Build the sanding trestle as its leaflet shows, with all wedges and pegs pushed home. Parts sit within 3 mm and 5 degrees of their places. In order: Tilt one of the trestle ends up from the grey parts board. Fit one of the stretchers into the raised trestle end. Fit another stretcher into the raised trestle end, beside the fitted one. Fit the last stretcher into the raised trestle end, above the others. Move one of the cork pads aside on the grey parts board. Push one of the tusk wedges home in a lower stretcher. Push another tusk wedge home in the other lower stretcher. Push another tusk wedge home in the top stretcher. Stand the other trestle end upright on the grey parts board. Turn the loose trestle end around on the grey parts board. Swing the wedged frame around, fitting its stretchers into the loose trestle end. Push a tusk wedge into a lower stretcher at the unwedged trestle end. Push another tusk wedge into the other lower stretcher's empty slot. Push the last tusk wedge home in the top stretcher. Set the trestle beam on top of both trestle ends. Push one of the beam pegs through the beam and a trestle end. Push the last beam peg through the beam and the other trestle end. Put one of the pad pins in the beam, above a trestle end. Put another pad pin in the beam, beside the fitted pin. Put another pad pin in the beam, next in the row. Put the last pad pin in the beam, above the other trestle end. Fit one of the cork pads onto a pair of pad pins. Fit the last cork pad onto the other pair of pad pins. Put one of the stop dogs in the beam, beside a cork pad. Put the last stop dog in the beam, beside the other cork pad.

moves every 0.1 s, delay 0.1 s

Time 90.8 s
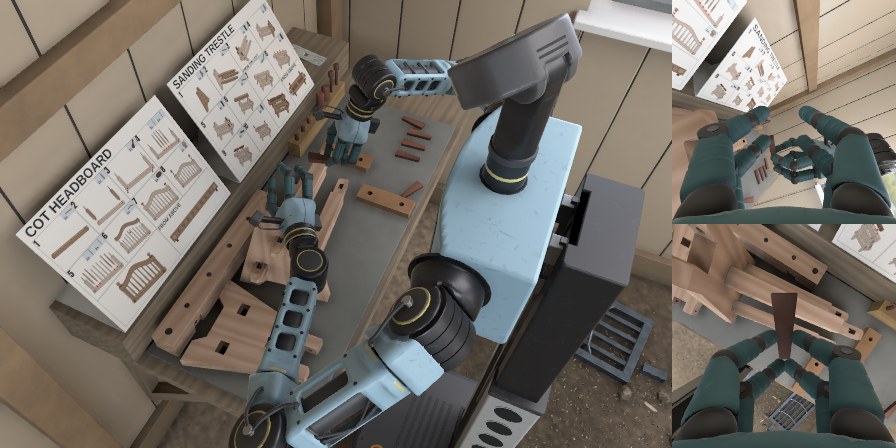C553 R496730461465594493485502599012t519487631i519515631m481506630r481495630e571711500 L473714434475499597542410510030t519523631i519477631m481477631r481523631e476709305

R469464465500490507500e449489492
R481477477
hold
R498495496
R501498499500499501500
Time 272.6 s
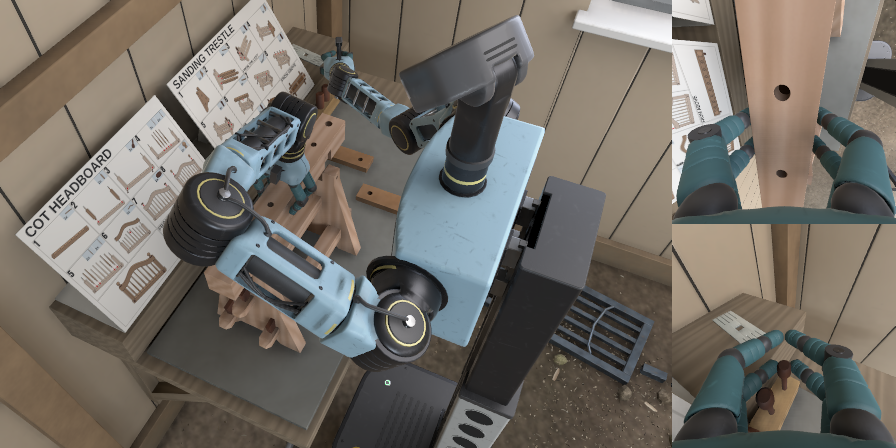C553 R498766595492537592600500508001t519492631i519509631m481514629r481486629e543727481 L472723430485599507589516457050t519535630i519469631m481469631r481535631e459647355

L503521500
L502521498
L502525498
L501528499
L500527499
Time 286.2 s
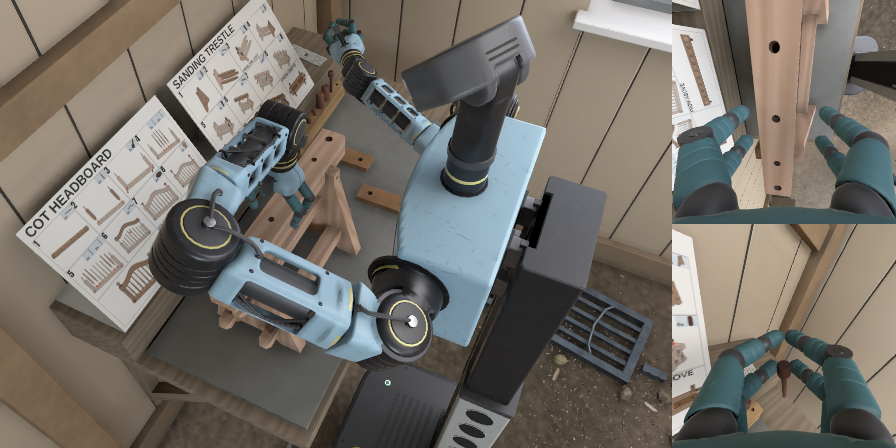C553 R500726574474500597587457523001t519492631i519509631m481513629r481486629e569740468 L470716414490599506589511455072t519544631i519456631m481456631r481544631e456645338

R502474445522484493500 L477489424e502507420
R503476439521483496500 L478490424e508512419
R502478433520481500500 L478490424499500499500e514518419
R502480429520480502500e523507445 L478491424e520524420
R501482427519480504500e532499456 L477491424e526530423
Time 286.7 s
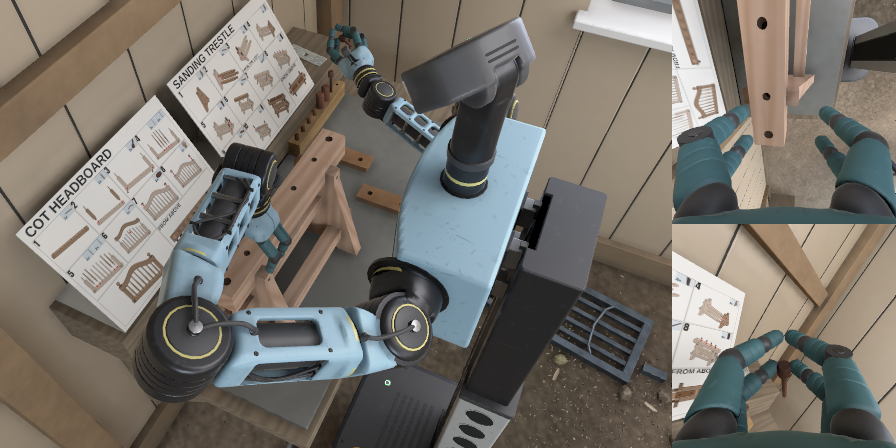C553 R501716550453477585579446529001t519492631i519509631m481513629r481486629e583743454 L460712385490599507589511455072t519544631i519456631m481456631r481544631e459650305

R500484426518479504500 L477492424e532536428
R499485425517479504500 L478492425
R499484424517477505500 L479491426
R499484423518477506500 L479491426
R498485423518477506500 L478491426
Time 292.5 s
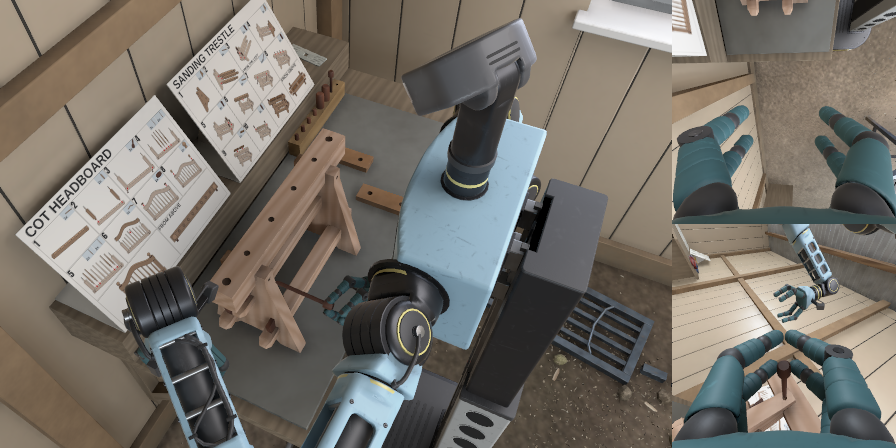C553 R498738374430454445522413544000t519492631i519509631m481513629r481486629e593740450 L443705331491599506589511455072t519544631i519456631m481456631r481544631e486680270

R491499506
R494500504
R497500503
R499500502
hold
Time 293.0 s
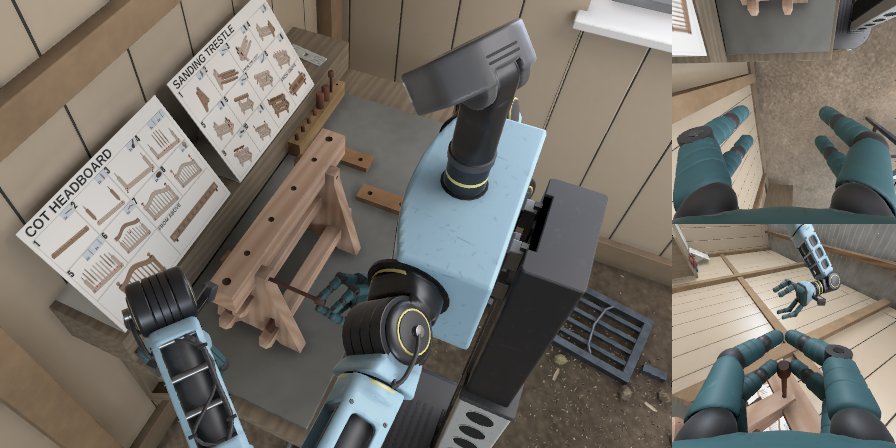C553 R495738375430454445522413544000t519492631i519509631m481513629r481486629e591741450 L443705331491599506589511455072t519544631i519456631m481456631r481544631e486680270

hold
hold
R493500504
R485500509
R478499512
R475499514
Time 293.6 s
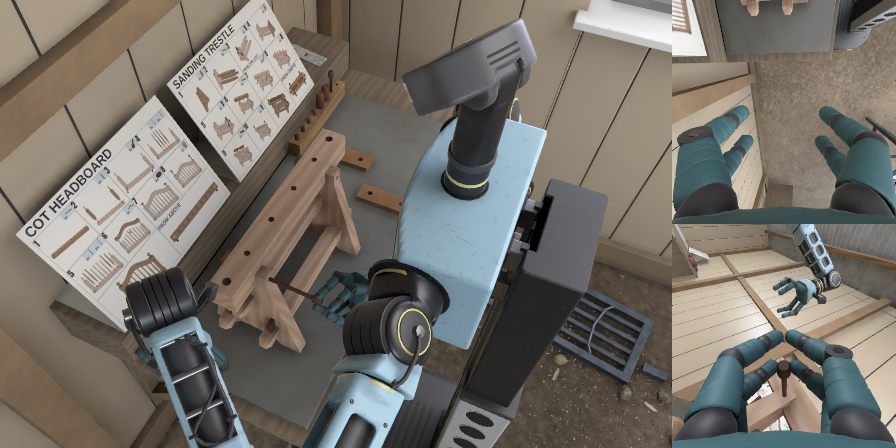C553 R492738376430454445522413545000t519492631i519509631m481513629r481486629e589742451 L443705331491599506589511455072t519544631i519456631m481456631r481544631e486680270

R474499515
R473500515
R473500515
R474500514
R476499513
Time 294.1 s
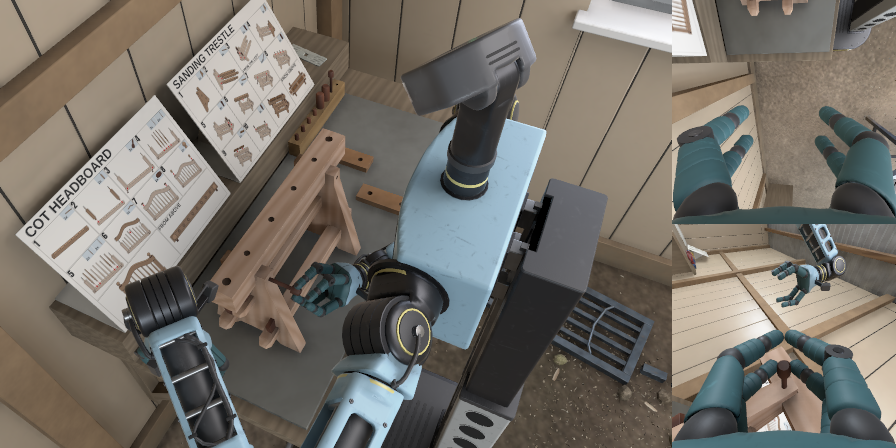C553 R483738381430454445522413545000t519492631i519509631m481513629r481486629e583743453 L443705331491599505589511455072t519544631i519456631m481456631r481544631e486680270

R479499512
R483499510
R486499508
R491500506
hold
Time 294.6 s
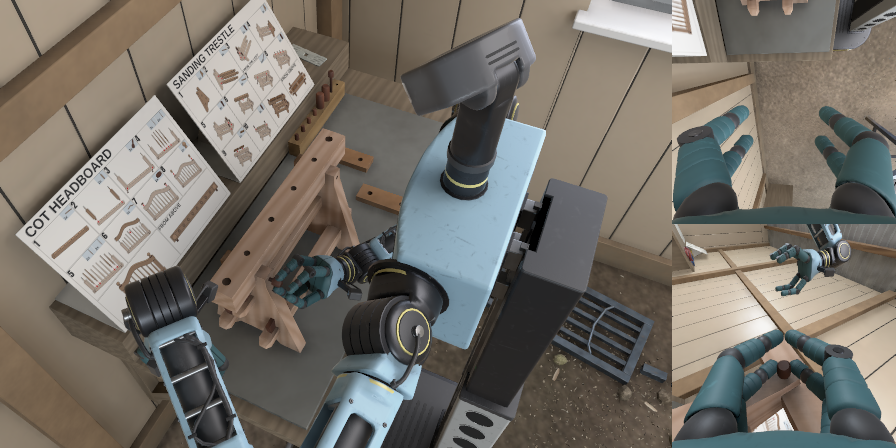C553 R474738385430454445522413545000t519492631i519509631m481513629r481486629e576744454 L443705332491599505589511455072t519544631i519456631m481456631r481544631e486680270

hold
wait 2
R500500502
R499499502
hold
hold
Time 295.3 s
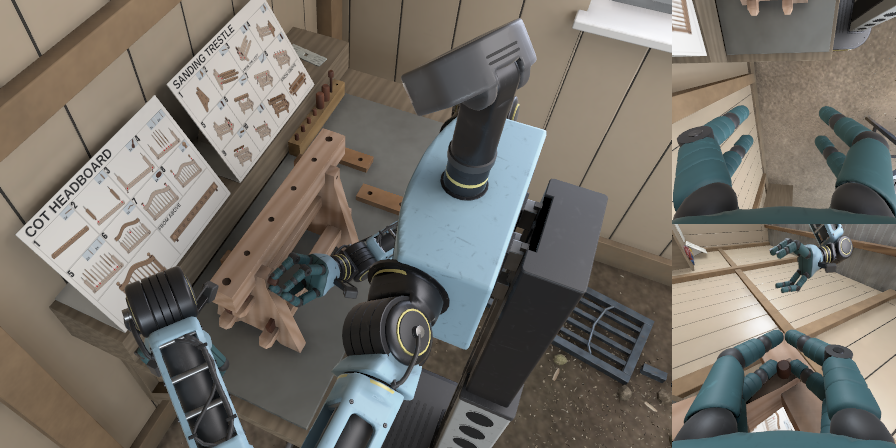C553 R473738386430454445522413545000t519492631i519509631m481513629r481486629e575745454 L443705331491599506589511455072t519544631i519456631m481456631r481544631e486680270

R499500502
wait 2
Rm500488495r500512495
R503500503m500496498r500504498
R521504508499501500500t500499500i500501500m500501500r500499500
R539506516497501499500t500496500i500504500m500503500r500497500
R543494531493502498500t500494500i500506500m500505500r500496500
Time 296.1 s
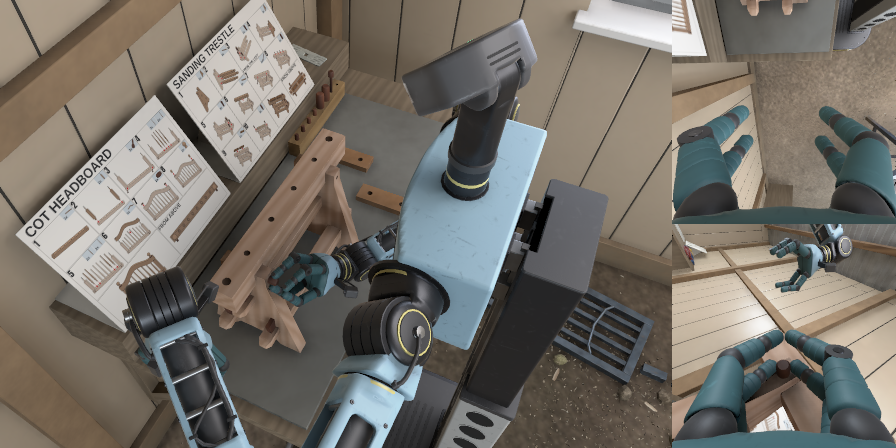C553 R473738387430454445522413545001t519492631i519509631m481514629r481484630e576744455 L443705331491599506589511455072t519544631i519456631m481456631r481544631e486680270

R534478544488503497500t500487500i500513500m500510501r500491501
R520462553485505496500m500506502r500495501
R511455558483506496500i500507500r500498501
R506452560482506496500
R505451561481506496500
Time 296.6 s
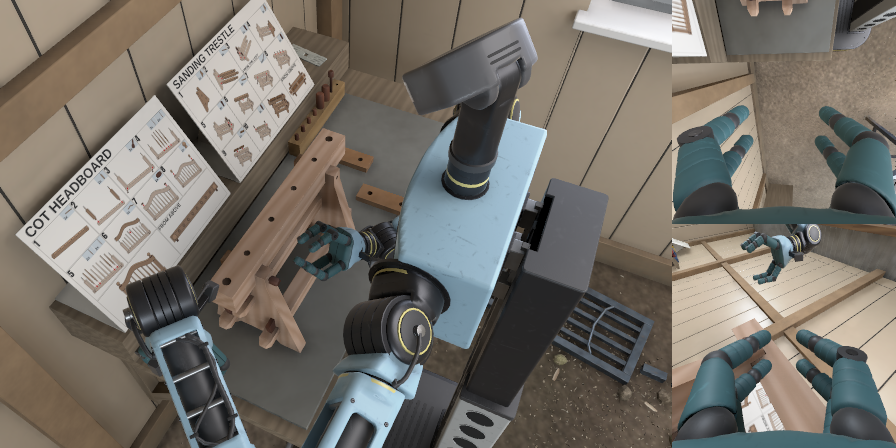C553 R485729405425451457520420556027t519478631i519521631m481522631r481478630e593736464 L443705332491599506589511455072t519544631i519456631m481456631r481544631e486680270

R506453563481507496500
R507455565481508496500
R509461567481509496500
R510468570481511496500
R512477572482513496500
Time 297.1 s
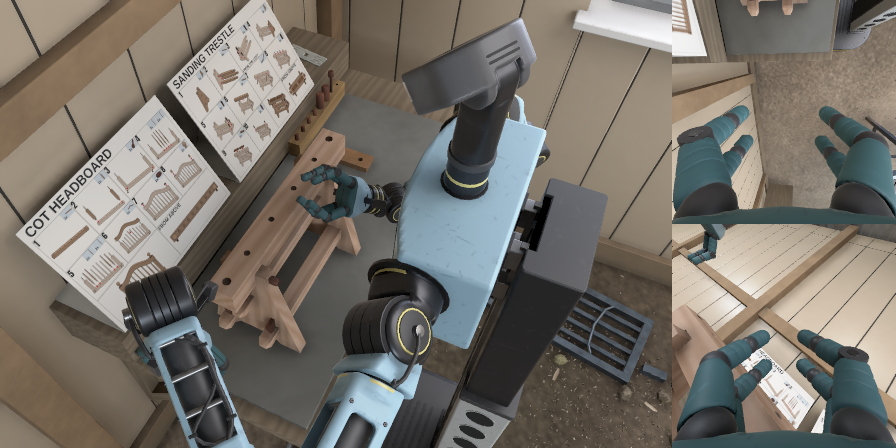C553 R486713428419448474520432571028t519478631i519522631m481522631r481478631e602729469 L443705332491599506589511455072t519544631i519456631m481456631r481544631e486680270

R514484574483514496500
R516492575483515497500
R517497576484516497500
R517500577484517497500
R517501577484518497500
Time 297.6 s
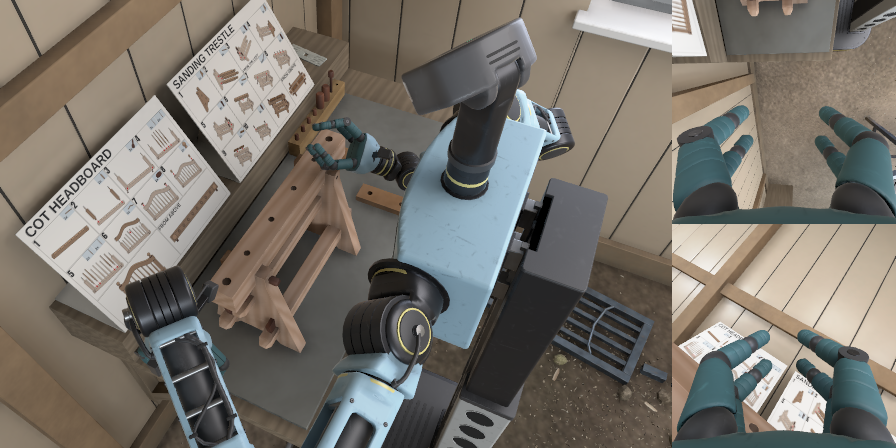C553 R491707460413451501530449580028t519478631i519522631m481522631r481478631e614718468 L443705332491599506589511455072t519544631i519456631m481456631r481544631e486680270

R517501577484518496500
R517502577485518496500
R518502577485518496500
R518502577484517497500
R518501577484517497500
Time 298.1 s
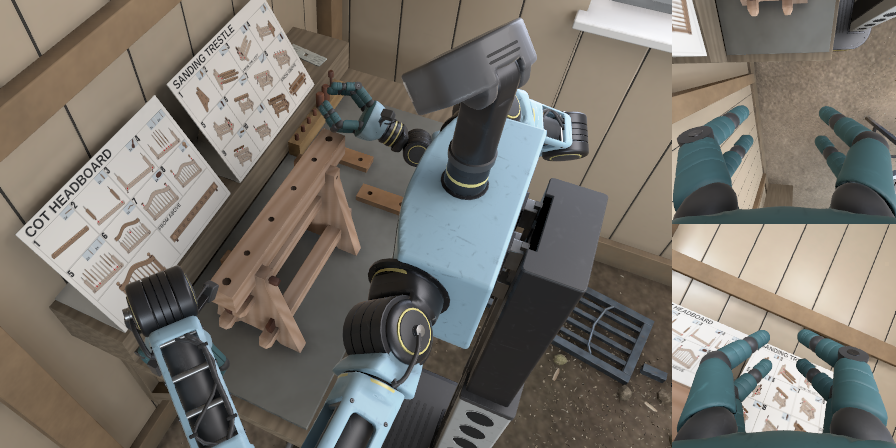C553 R497708490414458529545462581028t519478631i519522631m481522631r481478631e618717461 L443705332491599506589511455072t519544631i519456631m481456631r481544631e486680270

R517502577484517497500
R517504577484517496500
R516508577484517495500
R514515576484517495500
R511523572483516495500e411569449
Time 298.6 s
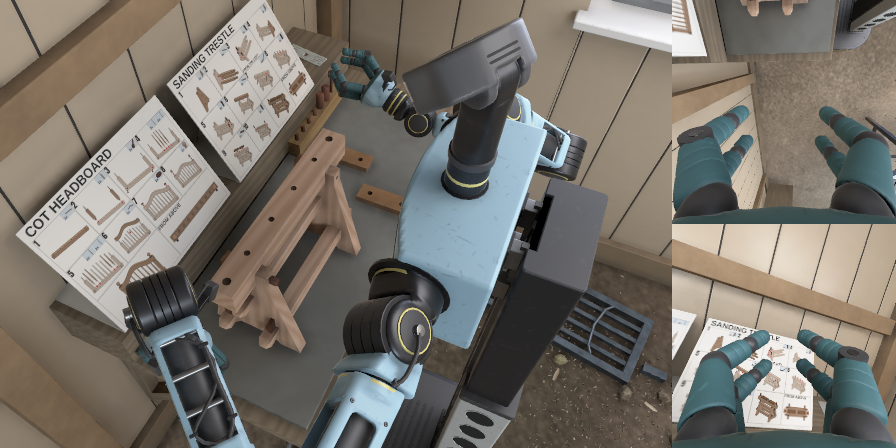C553 R502710521421471554560475576028t519478631i519522631m481522631r481478631e610729452 L443705332490599505589511455072t519544631i519456631m481456631r481544631e486680270

R507534566482513496500e401560458
R503544561481512496500e406543475
R500552558480511495500
R498556556481511495500
R497558555481510495500
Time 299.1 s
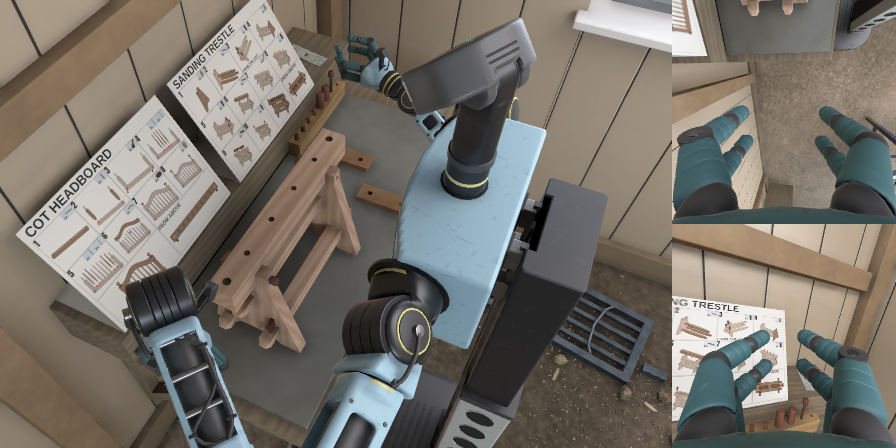C553 R504723546430490571571486569028t519478631i519522631m481522631r481478631e580745444 L443705332491599505589511455072t519544631i519456631m481456631r481544631e486680270

R496559554481510495500
R496558553481510494500
R495557552482510494500
R492555550484509495500
R490551546487507496500
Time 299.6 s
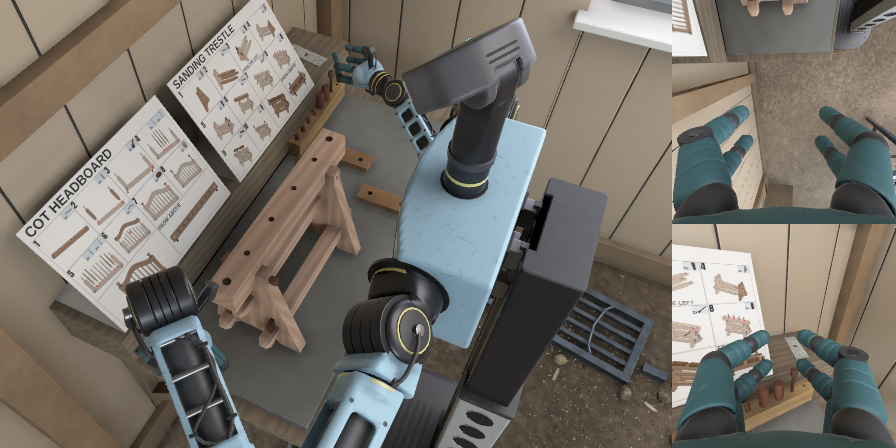C553 R503744566438509578578496562028t519478631i519522631m481522631r481478631e565746452 L443705332490599505589511455072t519544631i519456631m481456631r481544631e486680270

R492537533
hold
R499509507
hold
R500500501499501500500
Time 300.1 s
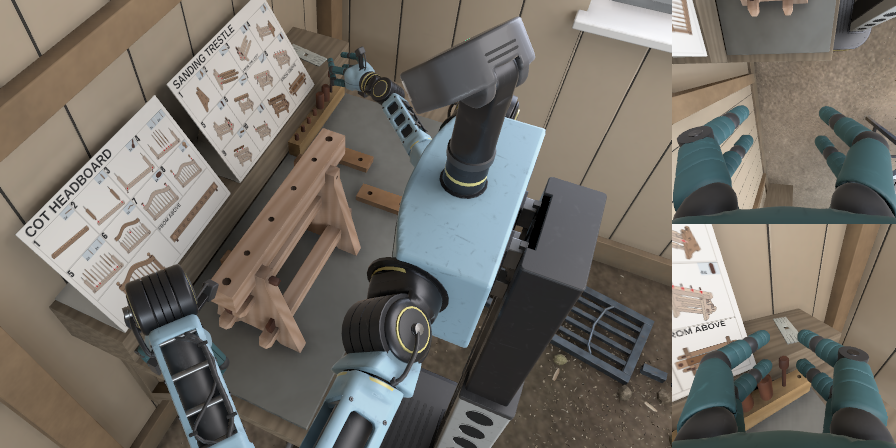C553 R500758578444520580582499558028t519478631i519522631m481522631r481478631e558742462 L443705332491599505589511455072t519544631i519456631m481456631r481544631e486680270

hold
hold
R501500500
hold
hold
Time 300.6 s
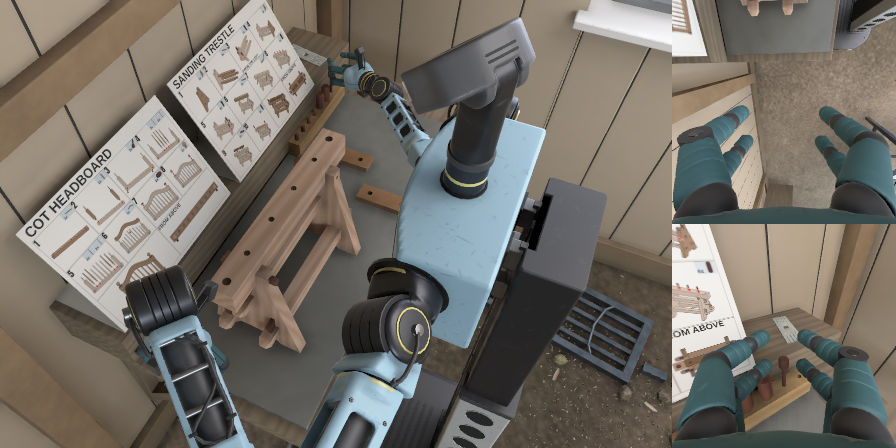C553 R500758578444521580582500557028t519478631i519522631m481522631r481478631e557742462 L443705332491599505589511455072t519544631i519456631m481456631r481544631e486680270

Re483499495
Re466496491
Re450491488
Re442485490
Re439478493
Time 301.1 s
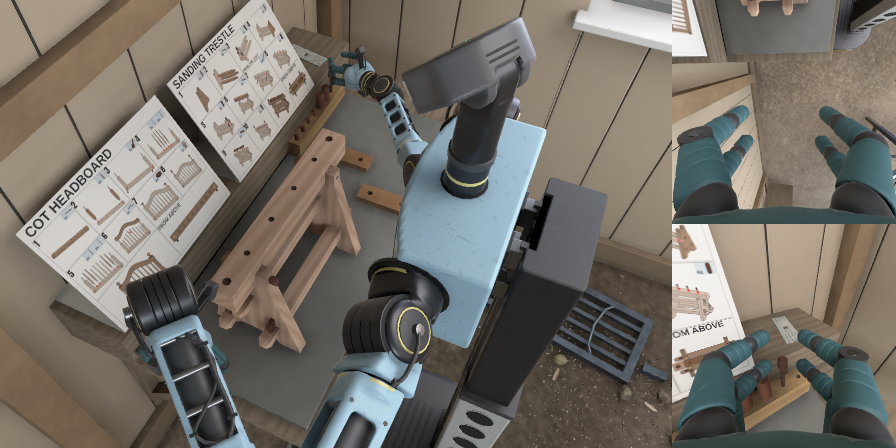C553 R500757579444520580582500557028t519478631i519522631m481522631r481478631e545740459 L443705332491599505589511455072t519544631i519456631m481456631r481544631e486680270

R500501499e439472498
Re442466503
Re446460509
Re451455514
R499501498e457451518
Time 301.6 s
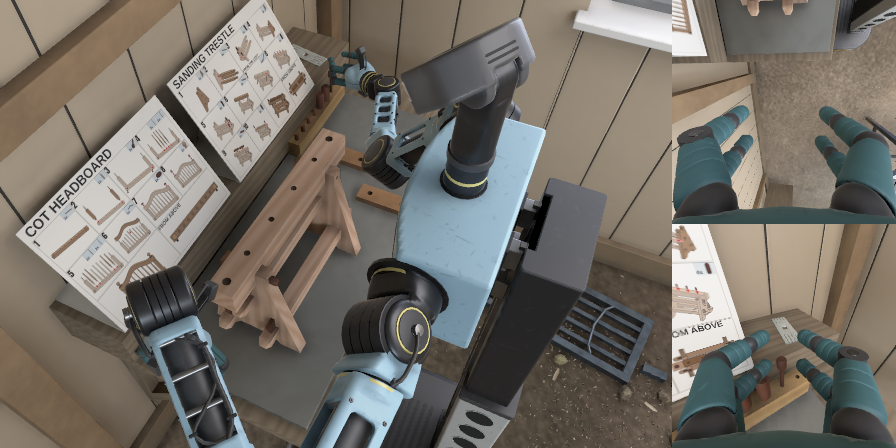C553 R501757579444520581582500557028t519478631i519522631m481522631r481478631e527731460 L443705332490599505589511455072t519544631i519456631m481456631r481544631e486680270

Re469459517
hold
R499500499
hold
hold
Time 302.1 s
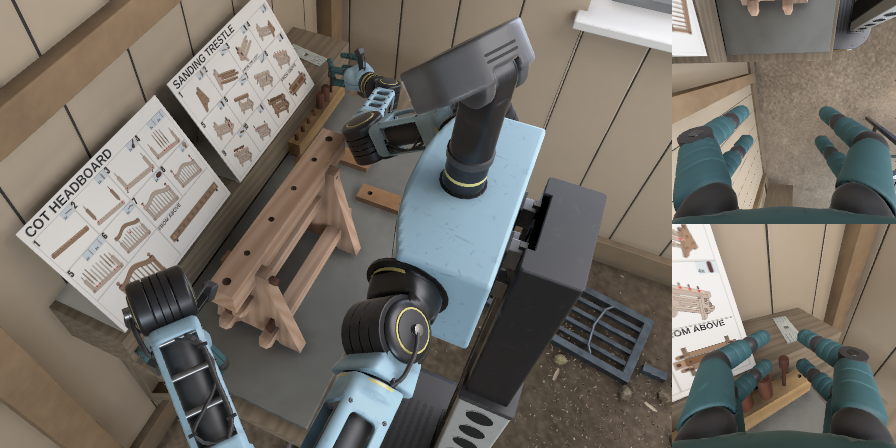C553 R500758578444520580582500557028t519478631i519522631m481522631r481478631e516718465 L443705332491599505589511455072t519544631i519456631m481456631r481544631e487680270

hold
hold
Re496492505
R502500500e492481511
Re490471518
Re490465522
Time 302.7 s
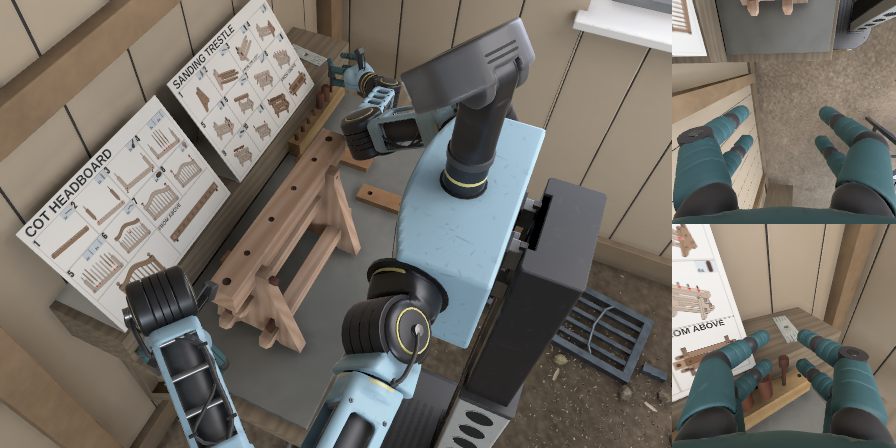C553 R500758578444520581582500557028t519478631i519522631m481522631r481478631e514714467 L443705332491599505589511455072t519544631i519456631m481456631r481544631e487680270

Re493465522
hold
hold
R500499500
hold
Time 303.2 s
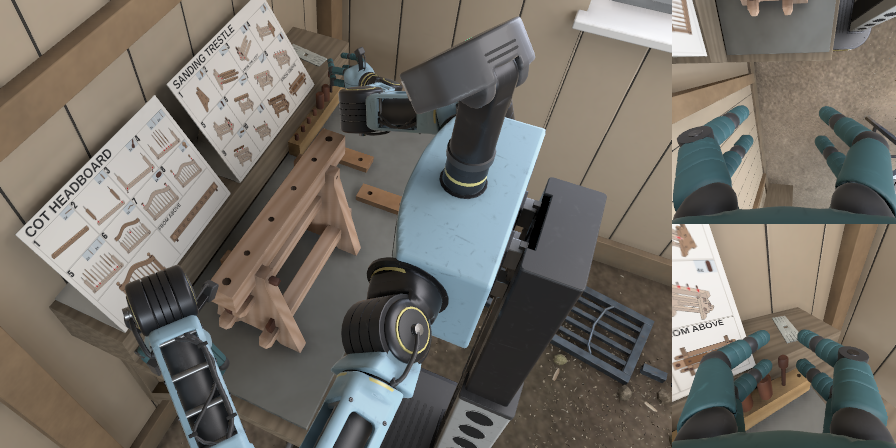C553 R500758578444520581582500557028t519478631i519522631m481522631r481478631e512705473 L443705332491599505589511455072t519544631i519456631m481456631r481544631e487680270

hold
hold
R495508507
R490516514
R487523519
R487523520
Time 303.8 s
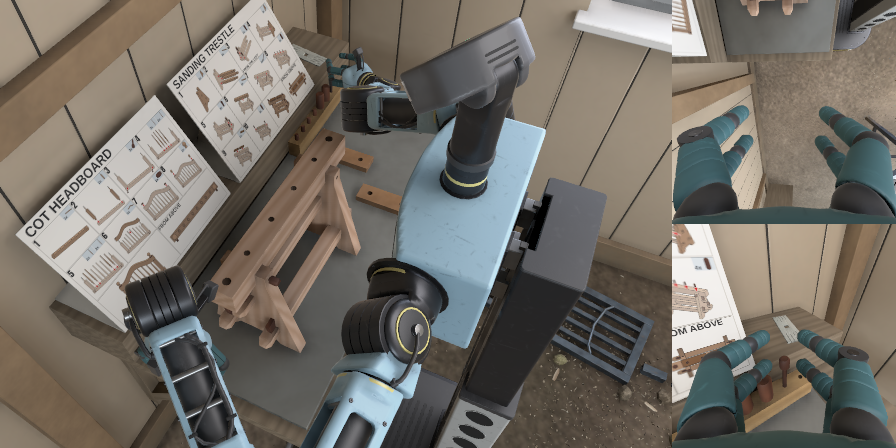C553 R498760581444520580582500557028t519478631i519522631m481522631r481478631e515707475 L443705332491599506589511455072t519544631i519456631m481456631r481544631e487680270

R491518515
R495510509
hold
hold
hold
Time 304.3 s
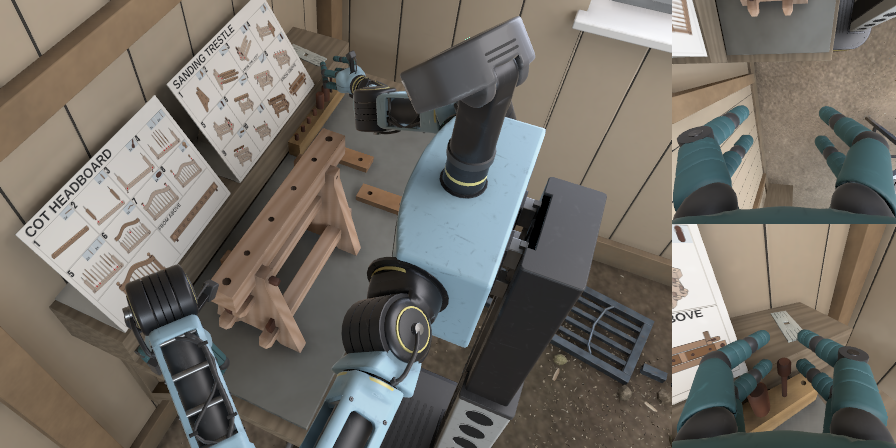C553 R495766585444521580582500557028t519478631i519522631m481522631r481478631e520711479 L443705332491599505589511455072t519544631i519456631m481456631r481544631e487680270

R501500500
hold
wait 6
R501499499
R501499498
hold
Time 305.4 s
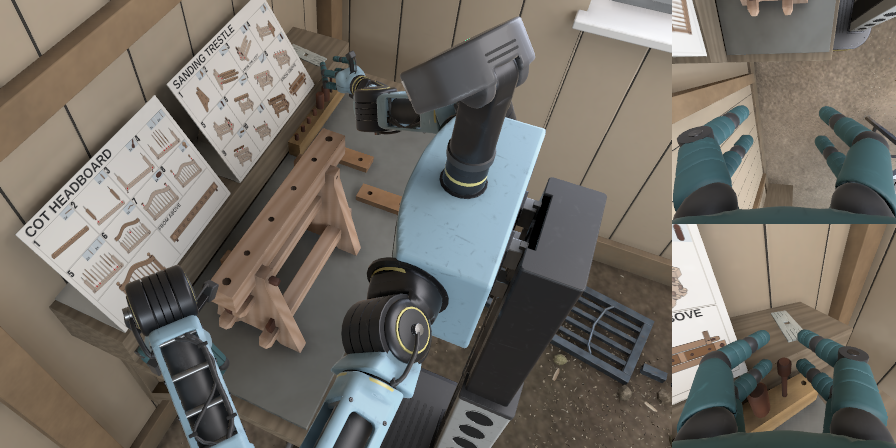C553 R495766586444521580582500557028t519478631i519522631m481522631r481478631e521711479 L443705332491599505589511455072t519544631i519456631m481456631r481544631e487680270

hold
hold
hold
R500494496498508499500e485487492
R500490493495515498500e474477485
R499485489493521498500e466469477
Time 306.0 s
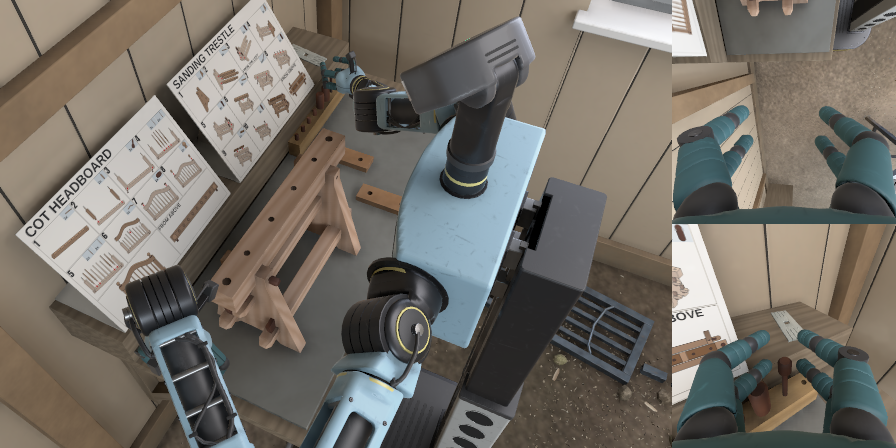C553 R495766585447522582584500554028t519478631i519522631m481522631r481478631e517708477 L443705332491599505589511455072t519544631i519456631m481456631r481544631e487680270

R499484487493523497500e468468475
R500483486493524497500
R501483487492525497500
R501484487492526497500
R500484488492524498500
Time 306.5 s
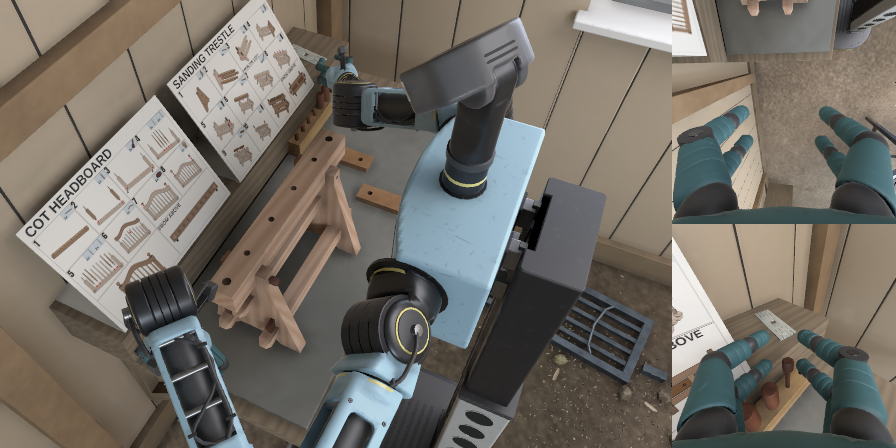C553 R495761581471530591595501530028t519478631i519522631m481522631r481478631e508699469 L443705332491599505589511455072t519544631i519456631m481456631r481544631e487680270

R499489490494518499500
hold
R500497496498505500500
hold
hold
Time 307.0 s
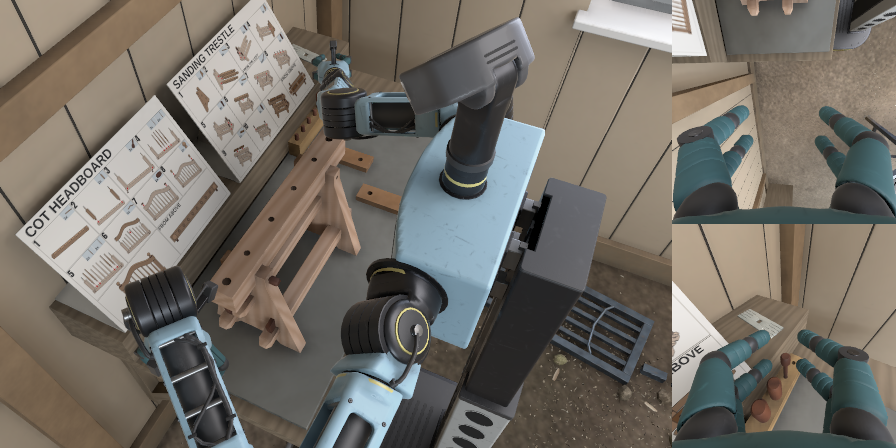C553 R495757578492537593600500508028t519478631i519522631m481522631r481478631e504698461 L443705332491599505589511455072t519544631i519456631m481456631r481544631e487680270

hold
hold
R502500500e502509496
Re503516493
Re504519491
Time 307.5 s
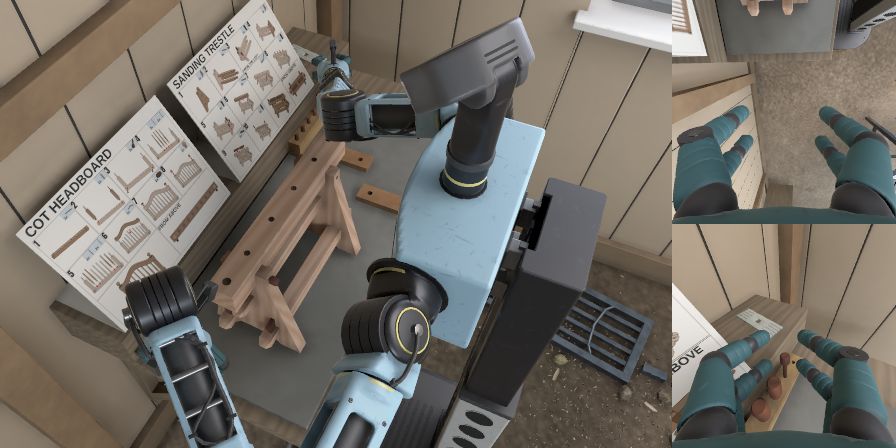C553 R495757578493537592600500508028t519478631i519522631m481522631r481478631e504698461 L443705332491599505589511455072t519544631i519456631m481456631r481544631e487680270

Re504519492
Re504516493
Re504514494
hold
Re504511496
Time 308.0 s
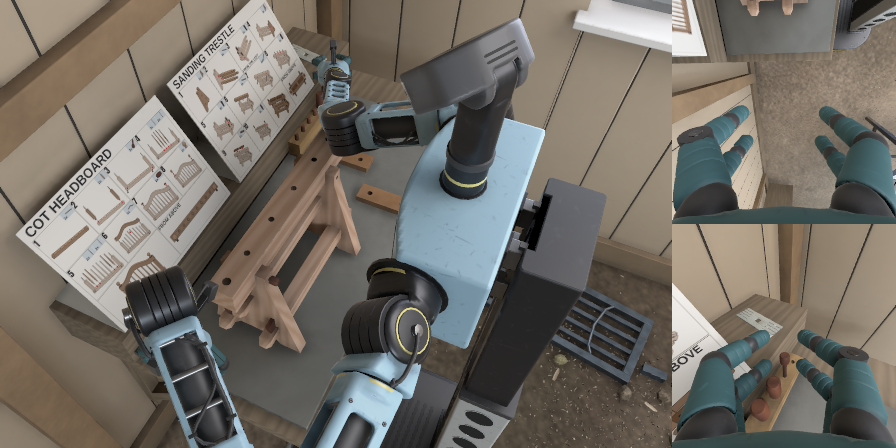C553 R495757578493538592600500508028t519478631i519522631m481522631r481478631e505704458 L443705332491599505589511455072t519544631i519456631m481456631r481544631e487681270

hold
Re505511497
Re505511497
Re505512497
Re506513496
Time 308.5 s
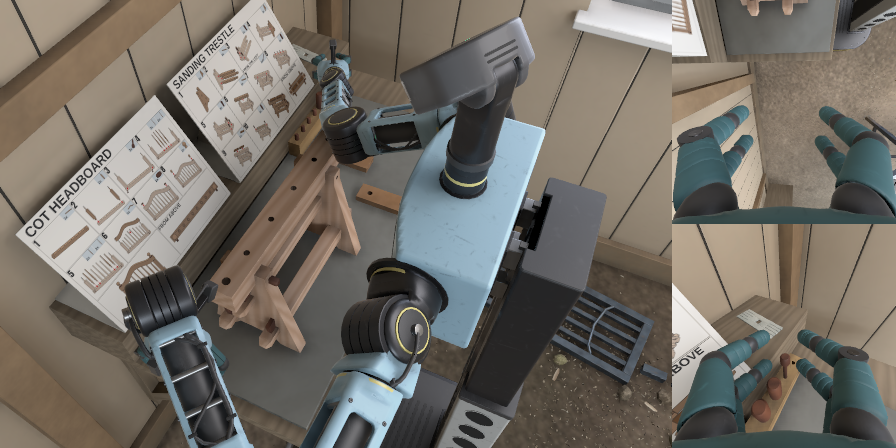C553 R494756578493537593600500508028t519478631i519522631m481522631r481478631e506708456 L443705332491599505589511455072t519544631i519456631m481456631r481544631e487680270

R501500501
R501500501
hold
hold
hold
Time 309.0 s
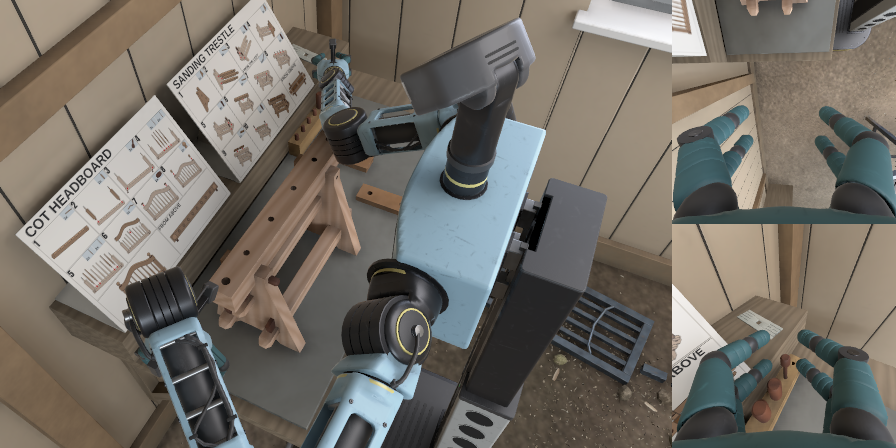C553 R495756578493537593600500508028t519478631i519522631m481522631r481478631e506708456 L443705331491599505589511455072t519544631i519456631m481456631r481544631e487681270

hold
hold
Re499496502
Re498494503
Re498492504
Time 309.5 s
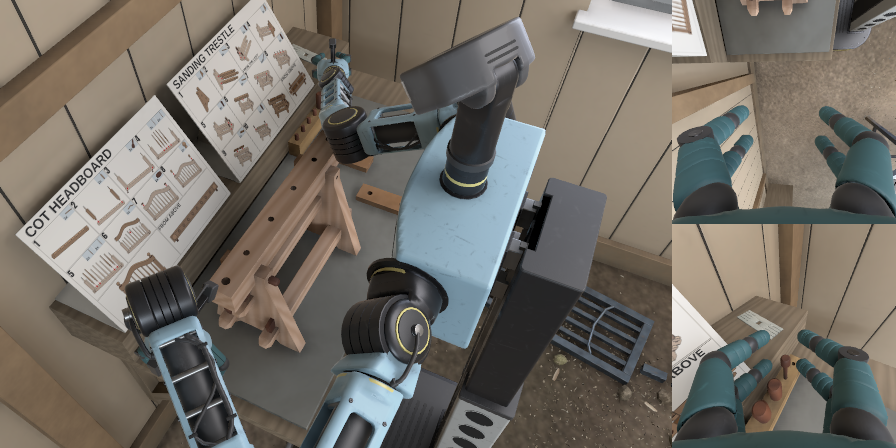C553 R494756578493537593600500508028t519478631i519522631m481522631r481478631e506708456 L443705332491599505589511455072t519544631i519456631m481456631r481544631e487680270

Re497490505
hold
Re497489505
Re497488506
Re496484508
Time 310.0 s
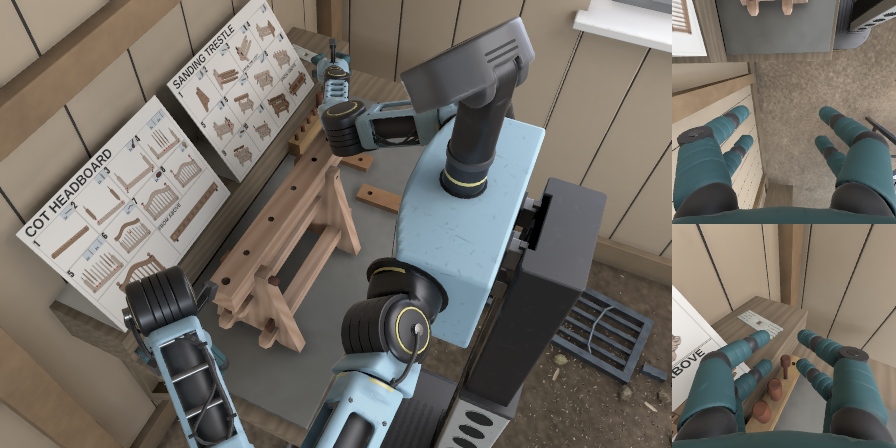C553 R494756578493537593600500508028t519478631i519522631m481522631r481478631e505704458 L443705332491599505589511455072t519544631i519456631m481456631r481544631e487680270

Re496481510
Re496475514
Re498466520
R502499500e501459528
Re505457532
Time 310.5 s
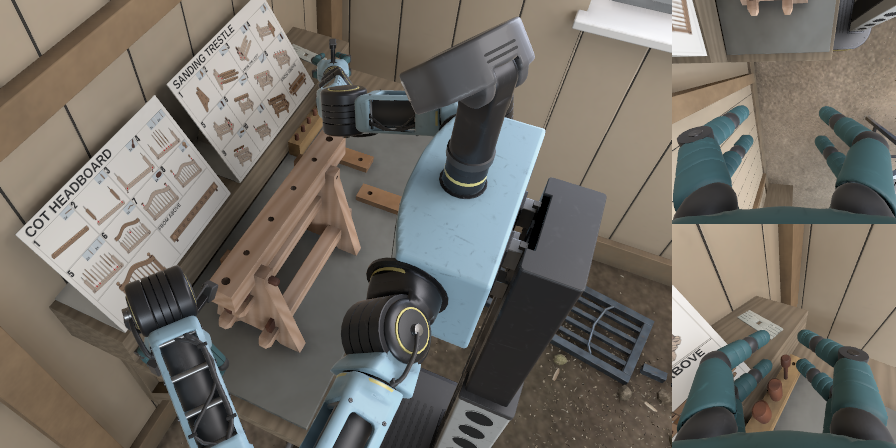C553 R495756578493537593600500508028t519478631i519522631m481522631r481478631e504693464 L443705332491599505589511455072t519544631i519456631m481456631r481544631e487680270

R501499499500500500500e506467527
hold
hold
hold
hold
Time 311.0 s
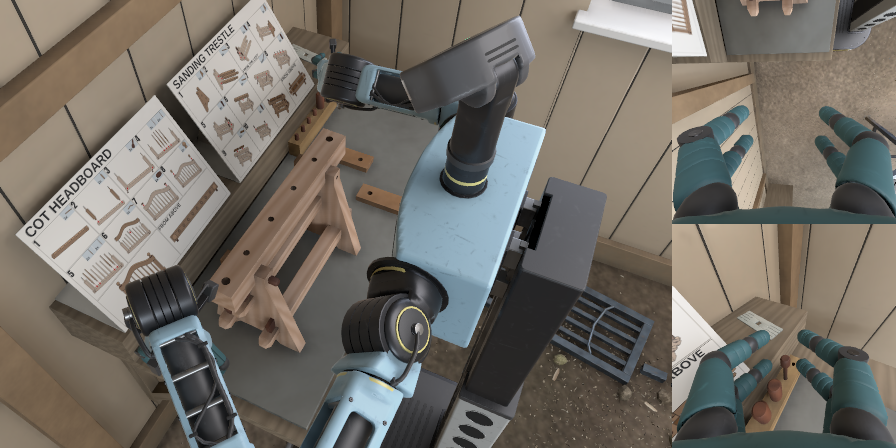C553 R495756578493537593600500507028t519478631i519522631m481522631r481478631e505685470 L443705332491599505589511455072t519544631i519456631m481456631r481544631e487680270

R501500500
hold
R502506506e503511501
R502515514500501500500e507530503
R502523520e513543507
R500527523e519544513
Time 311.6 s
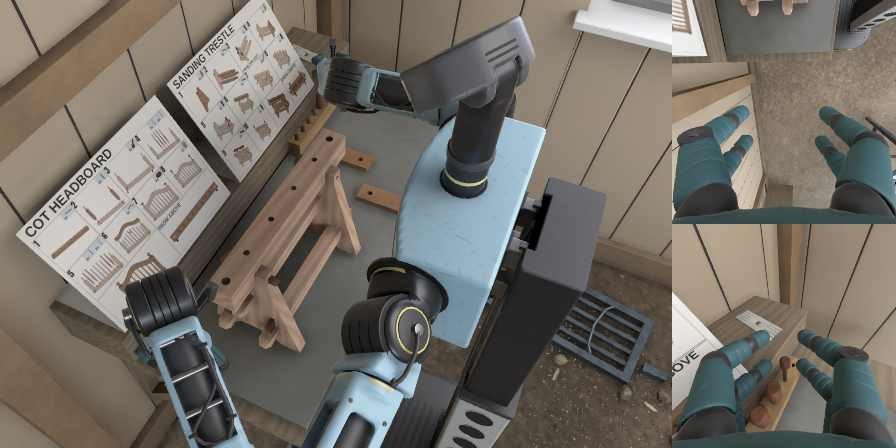C553 R495759581494537593600500507028t519478631i519522631m481522631r481478631e507691471 L443705331491599506589511455072t519544631i519456631m481456631r481544631e487680270

R499523519
R500516512
hold
hold
hold
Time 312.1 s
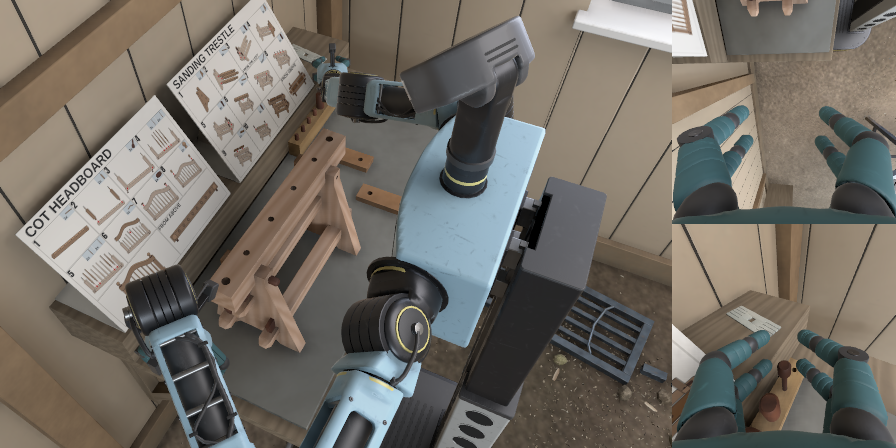C553 R494765587494537593600500507028t519478631i519522631m481522631r481478631e511699475 L443705332491599505589511455072t519544631i519456631m481456631r481544631e487680270

hold
R501500500
hold
hold
hold
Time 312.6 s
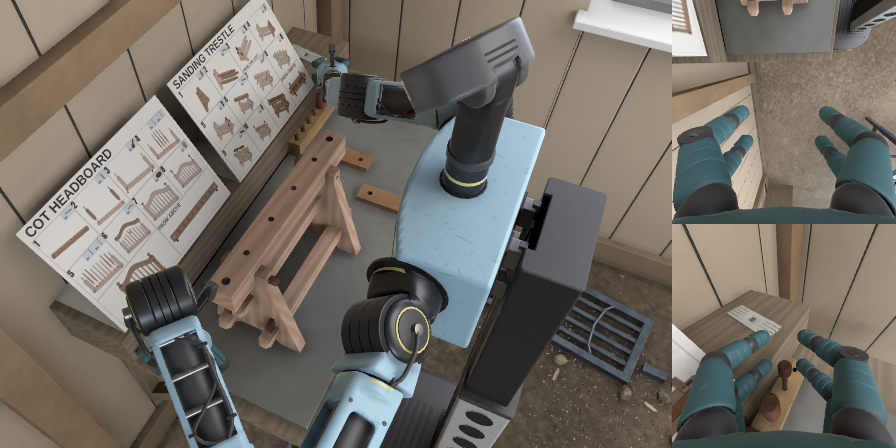C553 R494765587494537593600500507028t519478631i519522631m481522631r481478631e512699476 L443705332491599505589511455072t519544631i519456631m481456631r481544631e487680270

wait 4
R502501499
R502502499
hold
R502501499
hold
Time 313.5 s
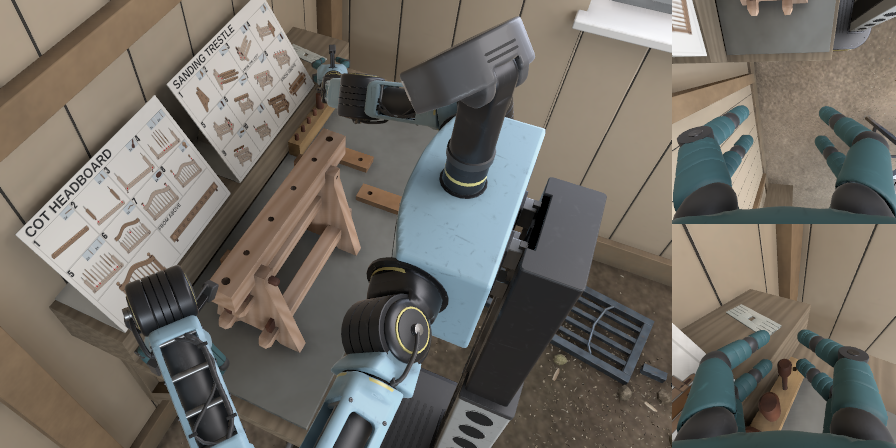C553 R494766587494537593600500507028t519478631i519522631m481522631r481478631e512700476 L443705332491599505589511455072t519544631i519456631m481456631r481544631e487680270

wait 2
Rt500514501i500491501m500489500r500510500
Rt500514500m500483494r500517494
Ri500490500m500483494r500517494
Ri500492499m500483493r500517493
Rm500483493r500517493
